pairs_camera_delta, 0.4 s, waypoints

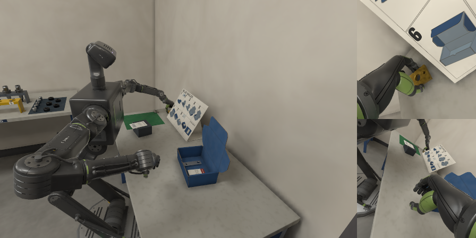R -143 237 850, -6 80 60, 4 -60 80, 31, tips 15 24 124, 21 70 125, 4 70 125, -12 70 122, -28 72 109. L -77 -69 1789, -7 82 57, -96 11 -27, 45, tips 16 -19 124, 23 -80 125, 6 -80 125, -10 -40 63, -21 -39 56. Base. Camera 1569, 5 -89 -45

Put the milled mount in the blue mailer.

R: grip=-1 middle middle_x=+0 middle_y=+1 middle_z=+0 little little_x=+0 little_y=+0 little_z=+0 | L: position x=+1 y=-8 z=-4 grip=-15 thumb thumb_x=+1 thumb_y=-18 thumb_z=-4 index index_x=+0 index_y=+9 index_z=-1 middle middle_x=+0 middle_y=+9 middle_z=-2 ring ring_x=+0 ring_y=+0 ring_z=-4 little little_x=+0 little_y=-1 little_z=-3 | base forward=+0 left=+0 turn_left=+0.0
